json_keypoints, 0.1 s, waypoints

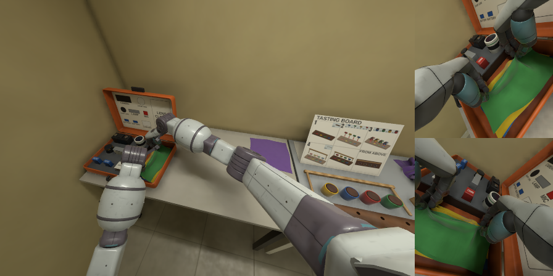R 756 262 852, 0 -1 -100, 45 89 -1, 0, tips 25 56 149, 30 77 154, 6 67 154. L 606 327 851, -1 0 -100, -68 -74 1, 0, tips 21 -45 152, 29 -64 154, 6 -62 154. Base. Head -5 45. Camera 143 -7 1524, 70 -6 -71, -9 -100 0
{"right": {"points": [755.9, 263.5, 971.9, 751.7, 252.9, 852.1, 760.7, 270.8, 851.8], "thumb": [24.5, 56.3, 149.2], "index": [30.3, 76.8, 153.6], "middle": [6.4, 67.1, 154.3]}, "left": {"points": [606.3, 327.2, 971.2, 598.7, 319.3, 851.3, 612.3, 334.0, 851.1], "thumb": [21.1, -45.0, 152.5], "index": [29.4, -63.5, 154.1], "middle": [6.5, -62.1, 153.7]}, "base": [0.0, 0.0, 0.000], "head": [-0.089, 0.786]}

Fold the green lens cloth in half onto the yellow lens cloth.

{"right": {"points": [756.3, 266.0, 969.2, 752.3, 255.3, 849.3, 761.6, 273.7, 849.2], "thumb": [24.0, 70.4, 143.1], "index": [29.9, 63.3, 148.7], "middle": [6.8, 59.2, 150.0]}, "left": {"points": [606.8, 330.5, 967.9, 599.4, 322.6, 848.0, 613.1, 337.4, 847.9], "thumb": [24.5, -70.6, 142.4], "index": [28.8, -47.3, 146.8], "middle": [6.8, -54.7, 149.9]}, "base": [-0.1, -0.2, 0.000]}
